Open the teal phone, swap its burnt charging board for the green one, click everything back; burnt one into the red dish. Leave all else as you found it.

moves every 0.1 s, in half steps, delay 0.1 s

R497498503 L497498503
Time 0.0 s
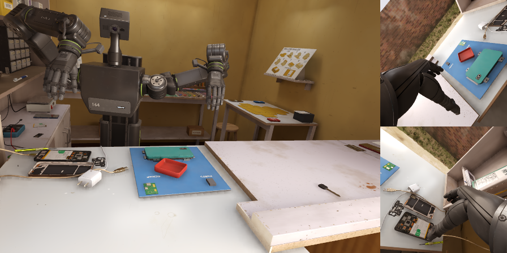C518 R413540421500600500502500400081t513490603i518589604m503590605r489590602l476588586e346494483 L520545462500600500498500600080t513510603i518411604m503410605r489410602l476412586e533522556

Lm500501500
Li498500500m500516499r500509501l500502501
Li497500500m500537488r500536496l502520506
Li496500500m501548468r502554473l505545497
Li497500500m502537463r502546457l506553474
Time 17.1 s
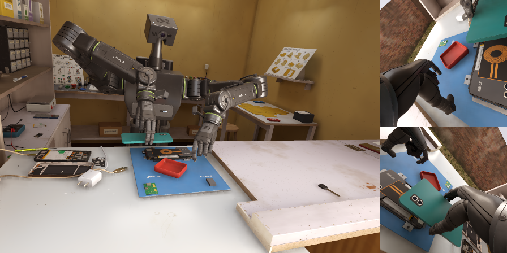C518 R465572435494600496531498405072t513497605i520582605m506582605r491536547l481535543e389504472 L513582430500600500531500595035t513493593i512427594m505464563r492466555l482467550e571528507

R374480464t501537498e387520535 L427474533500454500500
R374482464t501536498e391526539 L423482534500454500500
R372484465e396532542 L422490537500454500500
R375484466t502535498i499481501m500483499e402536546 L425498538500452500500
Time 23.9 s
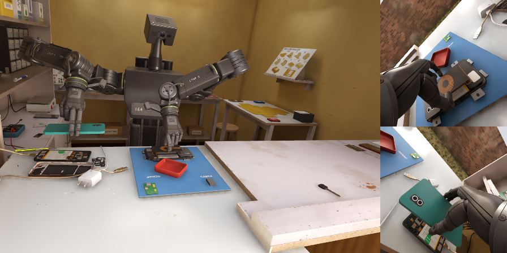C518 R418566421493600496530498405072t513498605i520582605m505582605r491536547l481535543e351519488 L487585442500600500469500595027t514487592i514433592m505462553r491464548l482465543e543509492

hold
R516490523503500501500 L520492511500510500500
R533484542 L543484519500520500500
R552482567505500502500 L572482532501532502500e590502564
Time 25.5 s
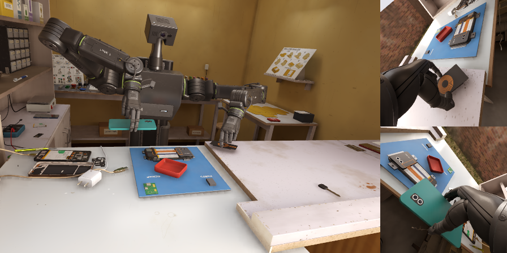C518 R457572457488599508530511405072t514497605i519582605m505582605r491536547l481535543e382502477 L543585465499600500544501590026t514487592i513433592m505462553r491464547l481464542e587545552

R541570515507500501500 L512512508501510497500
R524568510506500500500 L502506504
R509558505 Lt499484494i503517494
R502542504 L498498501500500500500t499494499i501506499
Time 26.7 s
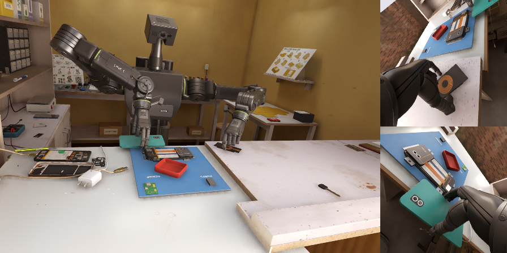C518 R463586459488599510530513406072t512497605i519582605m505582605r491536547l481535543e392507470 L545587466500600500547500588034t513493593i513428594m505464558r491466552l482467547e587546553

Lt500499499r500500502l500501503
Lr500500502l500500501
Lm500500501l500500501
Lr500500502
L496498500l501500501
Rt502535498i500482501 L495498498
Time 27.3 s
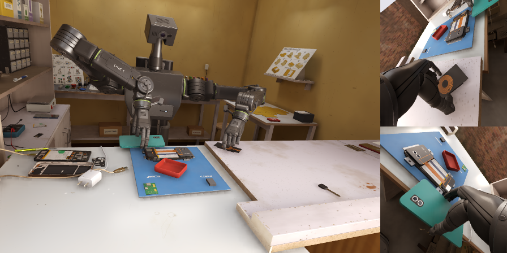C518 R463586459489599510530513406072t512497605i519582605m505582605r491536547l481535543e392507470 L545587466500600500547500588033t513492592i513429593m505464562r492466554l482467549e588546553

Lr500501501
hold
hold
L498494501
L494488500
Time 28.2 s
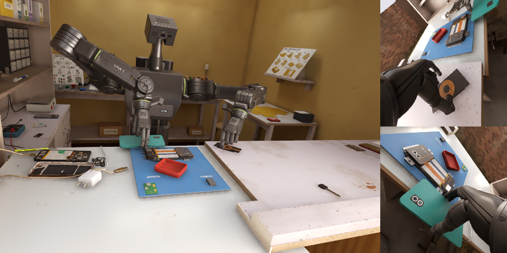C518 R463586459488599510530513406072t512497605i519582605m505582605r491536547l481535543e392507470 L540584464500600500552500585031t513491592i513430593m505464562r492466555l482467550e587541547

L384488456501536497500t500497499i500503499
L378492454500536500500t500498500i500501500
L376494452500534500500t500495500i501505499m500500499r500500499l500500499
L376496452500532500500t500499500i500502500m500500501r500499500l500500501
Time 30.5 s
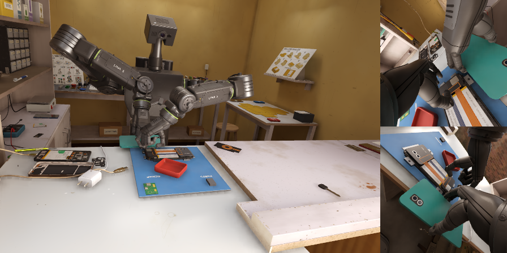C518 R463586459489599510530513406072t513497605i520582605m505582605r491536547l481535543e392507470 L474584437503600501595496531021t513484590i514437591m505463563r492466555l482467550e552529488

hold
hold
L501508502
L501518502
L501524502
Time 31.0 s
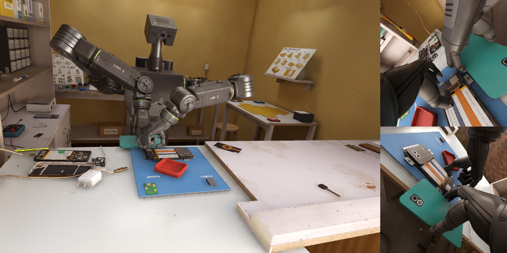C518 R463586459489599510530513406072t513497605i520582605m505582605r491536547l481535543e392507470 L474585437504600501595496531021t513484590i514437591m505463563r492466555l482467550e552530488

L499522503
L499518503
Rt500535498m500484500 L498512501500502500500
hold
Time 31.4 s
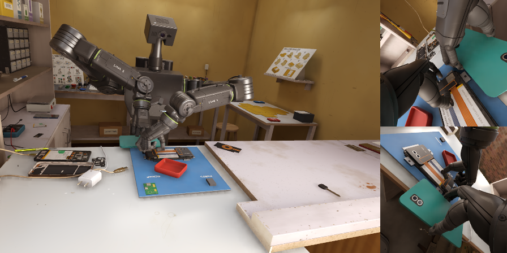C518 R463586459489599510530513406072t513497605i520582605m505582605r491536547l481535543e392507470 L474589438503600501595496531021t513484590i514437591m505463563r492466555l482467550e553532488

L500502500
hold
Lt500497500i500502500
Lt501492500i501508501
Lt501490500i501509501
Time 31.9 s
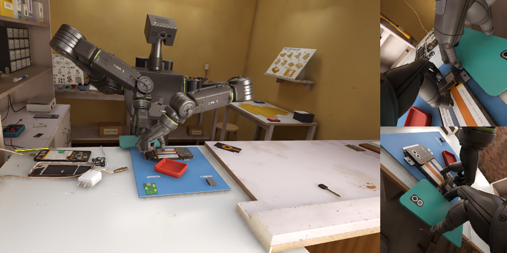C518 R463586459489599510530513406072t512497605i520582605m505582605r491536547l481535543e392507470 L474589437503600501595496530019t513483590i514438591m505463563r492466555l482467550e553532488

Lt501493498i501506498m500500499r500500499l500500499
Lt502482492i503516491m500500497r500500498l500500498
Lt504472484i506524482l501500498
Lt504470483i506526481m500500497r500500498l501499498
Rt502534499m500483500 Lt504469482i506527481m500500497r500500498l501499498
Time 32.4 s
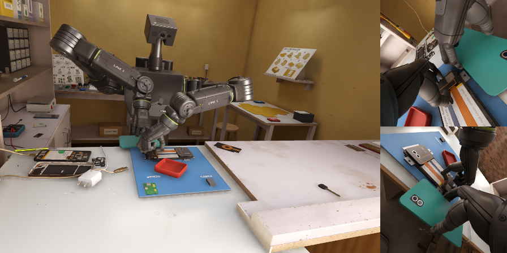C518 R463586459489599510530513406072t512497605i520582605m505582605r491536547l481535543e392507470 L474589437504600501595496530016t514480591i514441592m505463560r492466553l482467548e553532488

Lr500500498
Li506528480m500500497r500500498l500500498
L498500501t504470481r500500498l500500498
L498498501
Lm500500498r500500498l500500498
hold
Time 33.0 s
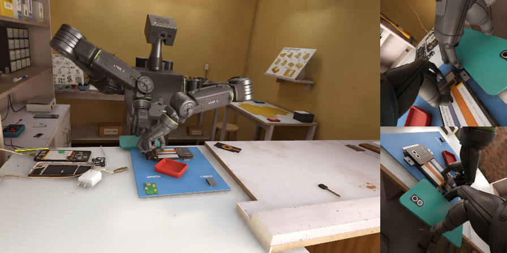C518 R463586459488599510530513406072t512497605i520582605m505582605r491536547l481535543e392507470 L475589437504600501595496530015t514479592i515440592m505463555r492466550l482466545e553532488

hold
L496496502m500499498r500499498l500499499
L496492502
L496490502
L496488502
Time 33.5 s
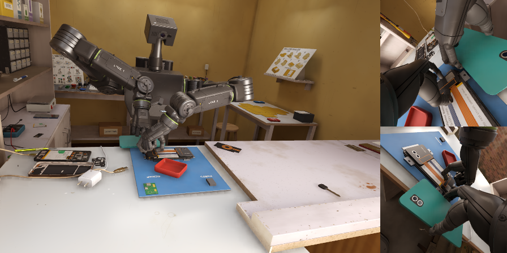C518 R463586459488599510530513406072t512497605i520582605m505582605r491536547l481535543e392507470 L475588438504600501595496530015t514479592i515440592m505462553r492465548l482465543e553532488

L496486502
Lr499499499
Rt503535498i498483501 L498492501
L500494500
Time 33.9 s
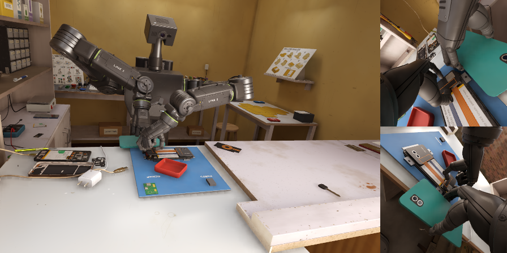C518 R463586459489599510530513406072t513497605i520582605m506582605r491536547l481535543e392507470 L474587438504600501595496530015t515479592i514440592m505462553r491465547l482465543e553531488

L500492500
hold
L498494501
L498494501
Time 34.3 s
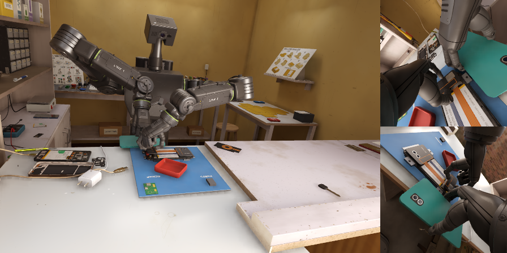C518 R463586459488599510530513406072t514497605i519582605m505582605r491536547l481535543e392507470 L474586437503600501595496530015t515479592i514440592m505462553r491465547l482465543e553531488

Rt500535499 L498492501
L501492502
L501494502
hold
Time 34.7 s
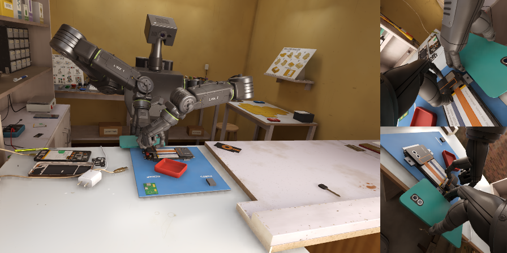C518 R463586459488599510530513406072t513497605i519582605m505582605r491536547l481535543e392507470 L474585437503600501595496530015t515479592i514440592m505462553r491465547l482465543e553530488

L498498501
hold
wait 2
L526492506e519496514
Rt500535498i500483501 L557488511e538498528
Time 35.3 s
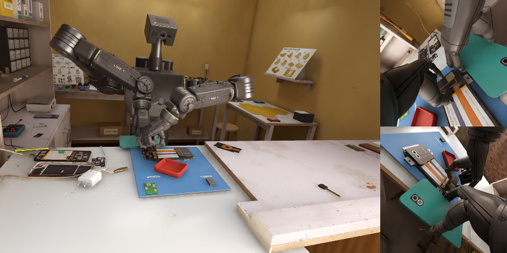C518 R463586459489599510530513406072t513497605i519582605m505582605r491536547l481535543e392507470 L475584438503600501595496530015t515479592i514440592m505462553r491465547l482465543e553530489

L593486515e564506549
L615488516500502500500t502471479r500499500e572514558
L630492519e576520568
L634496519502504499500e571522570
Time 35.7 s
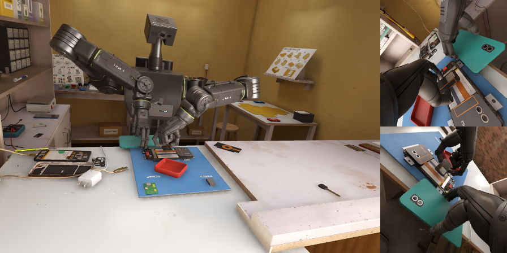C518 R463586459488599510530513406072t513497605i520582605m506582605r491536547l481535543e392507470 L492582440503600500595497530015t515478592i514439592m505462553r491464547l482465543e565532498

L637500521e564524571
L637502521e558526571
L637504521502502499500e550524568
L634508519e542520563
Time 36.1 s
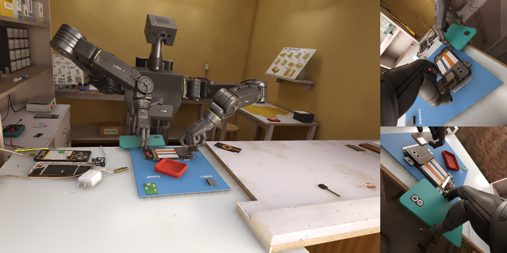C518 R463586459488599510530513406072t512497605i520582605m506582605r491536547l481535543e392507470 L515582443503600501596497529014t514477591i514438592m505462553r491464547l482465543e575536510

L630512519500504500500t503473481i506531479
L621516519
L598520515
L569524510501502497500
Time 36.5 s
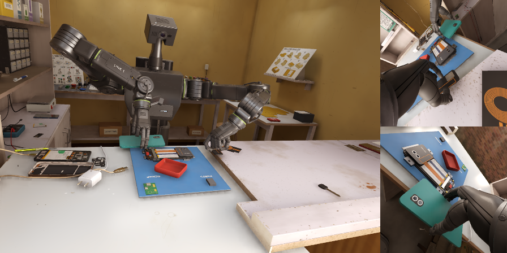C518 R463586459488599510530513406072t512497605i520582605m505582605r491536547l481535543e392507470 L536585446502600501596498527014t514477591i515438592m505462553r491464547l482465543e581540520

L537520506
L516514502
hold
Lt502478487i504526486
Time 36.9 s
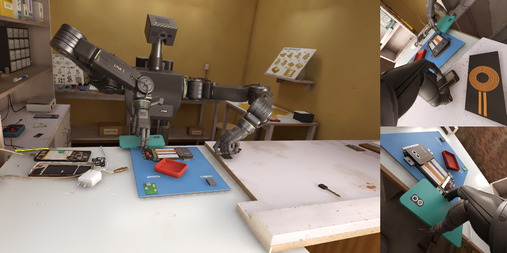C518 R463586459488599510530513406072t512497605i520582605m505582605r491536547l481535543e392507470 L541588447503600501596497526014t514477591i515438592m505462553r491464547l482465543e582541521

L498502501t500492497i501510497
Lt500501500i500499500
Lt500501500
L498500501t500502500i499497500
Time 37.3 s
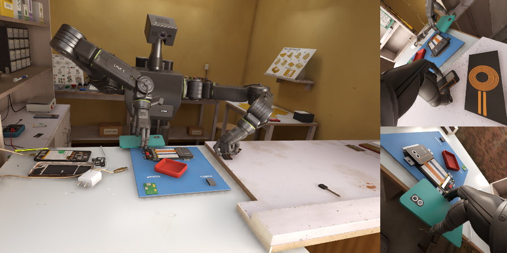C518 R463586459488599510530513406072t512497605i520582605m505582605r491536547l481535543e392507470 L541588447503600501596496526015t514478591i515438592m505462553r491464547l482465543e582541521

Lt500503500i500496501
Lt500504500i500494501
Li500494501
hold
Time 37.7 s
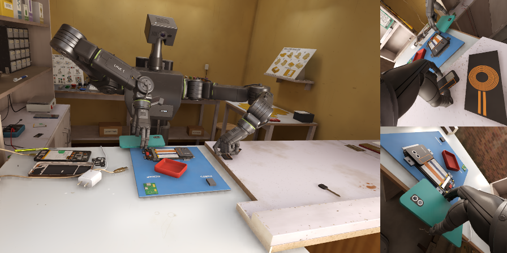C518 R463586459488599510530513406072t512497605i520582605m505582605r491536547l481535543e392507470 L541588447503600501596497526021t514482591i515435592m505462553r491464547l482465543e582541521

Li499495501
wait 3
Li499498500
hold
hold
Li500499501
L498498501
L500490500i500500501
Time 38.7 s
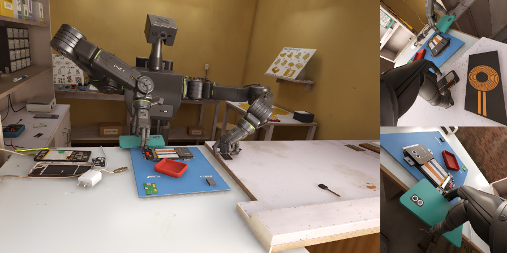C518 R463586459488599510530513406072t512497605i520582605m505582605r491536547l481535543e392507470 L541588447503600501596497526023t514483591i514431592m505462553r491464547l482465543e582541521

L490482502t498510502i499490506m500501504r500502502l500500501
L470474502500498500500t499511502i499492505m500500505r500501503l500502505
L440472501i499497502m500500505r500502506e492482486
L411476500500496500500i500504497m500500505l500501502e485476476
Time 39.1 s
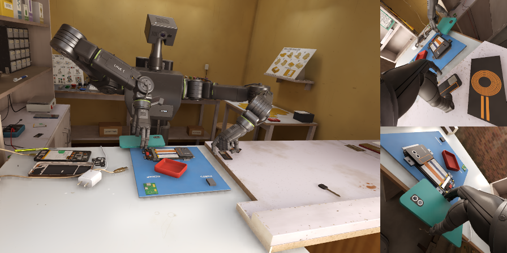C518 R463586459488599510530513406072t512497605i520582605m505582605r491536547l481535543e392507470 L537584447503600501596496527036t513492593i513424597m505462557r491465550l482467547e581540520

L392482500i500504497m500501504r500500502l501500501
L382490502499496503500m500501504r500500502l501500501
L382496502l501501502
L383502501499496503500m500500501l500500501
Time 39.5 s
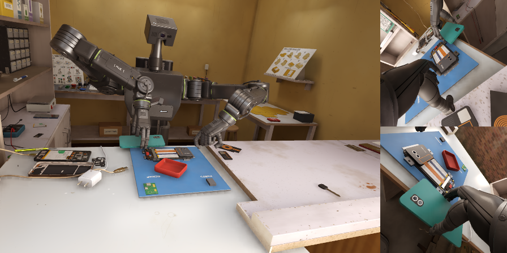C518 R463586459488599510530513406072t512497605i520582605m505582605r491536547l481535543e392507470 L518582447503600501596497529035t513494593i513428594m505464562r491466554l482467548e578536514

L397508502r500500502l500500502e469486452
L418514502e472486460
L444514502499498503500e483494475
hold
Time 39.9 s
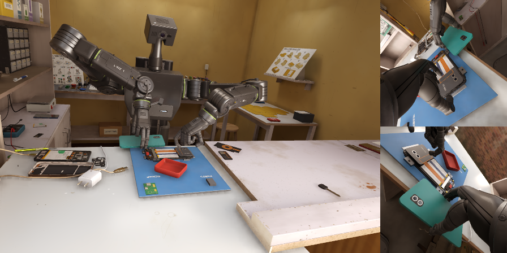C518 R463586459488599510530513406072t512497605i520582605m506582605r491536547l481535543e392507470 L504584447503600501595497530035t513494593i513428594m505463562r491466556l482467550e573534508

hold
Rt502535499m499484500
L498500501
hold
hold
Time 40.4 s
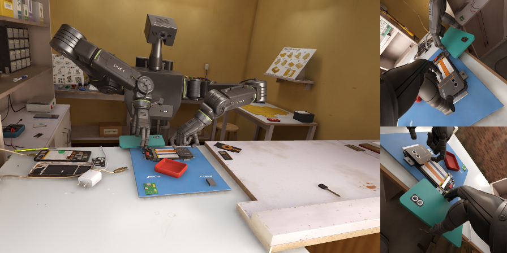C518 R463586459488599510530513406072t513497605i519582605m505582605r491536547l481535543e392507470 L502585447502600501595498531035t513494593i513428594m505463562r491466556l482467550e573534507

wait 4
L498508501
L496518502
L496524502
L498522501t500498498i500503497
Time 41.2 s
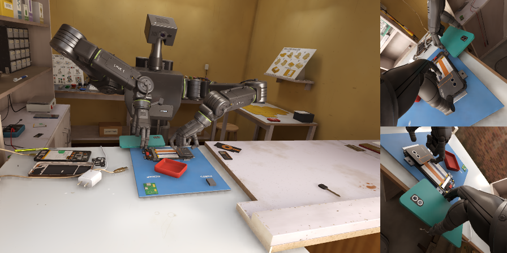C518 R463586459488599510530513406072t513497605i519582605m505582605r491536547l481535543e392507470 L502587447502600501595498531035t513494593i513428594m505463562r491466556l482467550e573535507

L498516501t500498500i500502500
L498512501t500494499i501506498m500500499r500500498l500500499
Lt500498499i500501500m499500500r500500499l501500500
Lt500496499i500504499m500500499l501500499
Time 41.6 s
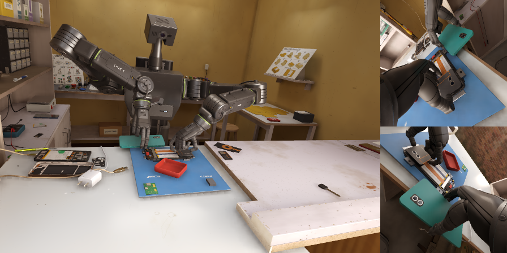C518 R463586459488599510530513406072t513497605i519582605m505582605r491536547l481535543e392507470 L502589447502600500595498531030t513490592i513432592m505463562r491466555l482467550e573536506

Lt500496499i500503500m500500498r500500498l501499498
Lt500495499i500504499m501500497l500500498
Lr500500498l500500498
Lt500495499i500503499m500500497r500500498l500500498
hold
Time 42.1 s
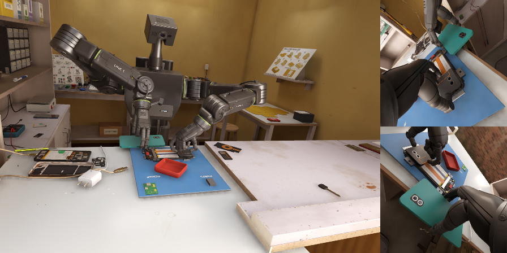C518 R463586459488599510530513406072t513497605i519582605m505582605r491536547l481535543e392507470 L502589447502600500595498531028t513489591i513433591m505463558r492466552l482467547e573536506

Lr500499498l500499499
L498498501
L498496501
L498494501
hold
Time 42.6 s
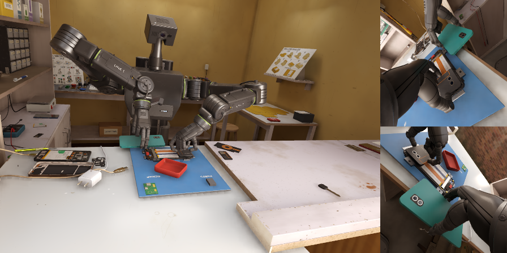C518 R463586459488599510530513406072t513497605i519582605m505582605r491536547l481535543e392507470 L502589447502600501595498531028t513489591i513433591m505463557r492465551l482466546e573536506

Lt501494499i501505500
L498496501i501506499m500500499l500500499
Lt501493499i501507499r500500499
Lt501492498i501508498m500499498
Lt501491498r500499498l501499499
Lt501490498i501509498
Lt500489497i501510497r500499500l501500500
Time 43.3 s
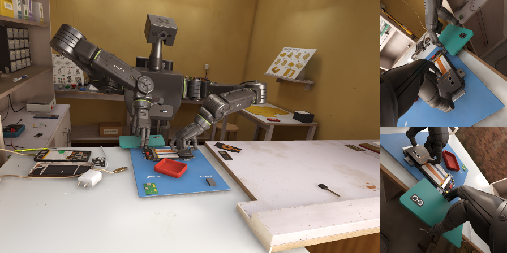C518 R463586459488599510530513406072t513497605i519582605m505582605r491536547l481535543e392507470 L502589447502600501595498531027t513488592i513433592m505463557r492465550l482466546e573536507

Li501511497m500501501r500501501l500501501
Lt501488497m500501502
Lt501487496i502512496r500501501
hold
Rt501535499 Lt501486496i502514496
hold
Lt501485496i502515495
Lt501484495i502516494
hold
Lt501482494i503517493m500500499
hold
Lt501481494i503519493r500499499
hold
Lt501480493i503520492l500500499
hold
Lt502478492i504521491m500499499
hold
Lt502477491i504522490
hold
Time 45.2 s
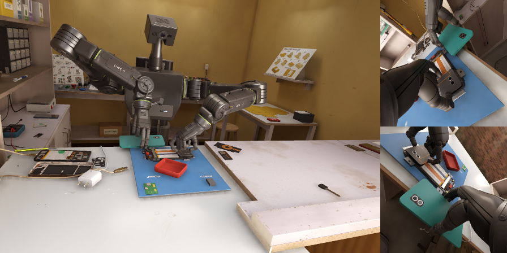C518 R463586459488599510530513406072t513497605i519582605m505582605r491536547l481535543e392507470 L502588447502600501595498531027t514488592i514433592m505463555r492465550l482466545e573536506

Lt501476491i503524489r500500499l501499499
Rt500535499m500484500
Lt502475490i505525488m500500499
hold
Lt502473489i505526487
hold
